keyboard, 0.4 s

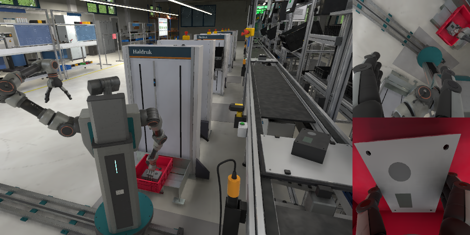R -265 1374 1735, -14 98 10, -29 5 -95, 120, tips 0 -71 145, 23 67 146, 0 67 147, -23 67 147. L -835 450 1413, 0 100 0, 96 0 27, 126, tips 0 76 145, 23 -74 147, 0 -74 147, -23 -74 147. Base. Camera 1524, -1 39 92, 100 1 0

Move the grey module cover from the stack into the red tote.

R> r4 z6 thumb 0 -10 -3 index 0 9 -1 middle 0 9 -2 ring 0 9 -2
